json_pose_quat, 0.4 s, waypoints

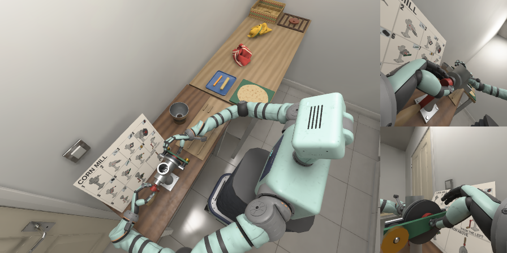R 495 164 190, -6 94 -33, 76 26 60, 52, tips 13 7 105, 18 72 105, 3 72 105. L 469 355 176, -48 -88 0, -88 48 0, 22, tips 15 -23 104, 19 -55 105, 4 -60 105. Base. Camera 244 391 982, 27 -43 -86, -85 -53 0
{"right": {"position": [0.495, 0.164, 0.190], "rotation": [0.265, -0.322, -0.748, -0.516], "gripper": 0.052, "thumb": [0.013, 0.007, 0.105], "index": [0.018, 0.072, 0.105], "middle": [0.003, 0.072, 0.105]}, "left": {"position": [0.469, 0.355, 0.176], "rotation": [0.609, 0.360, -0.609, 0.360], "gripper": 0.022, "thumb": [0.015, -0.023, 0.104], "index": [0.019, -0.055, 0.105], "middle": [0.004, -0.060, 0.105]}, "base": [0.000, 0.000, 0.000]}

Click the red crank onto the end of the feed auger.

{"right": {"position": [0.495, 0.167, 0.191], "rotation": [0.263, -0.323, -0.746, -0.519], "gripper": 0.037, "thumb": [0.013, 0.018, 0.104]}, "left": {"position": [0.466, 0.356, 0.174], "rotation": [0.614, 0.354, -0.611, 0.353], "gripper": 0.006, "thumb": [0.014, -0.026, 0.104], "index": [0.017, -0.049, 0.103], "middle": [0.004, -0.051, 0.102]}}
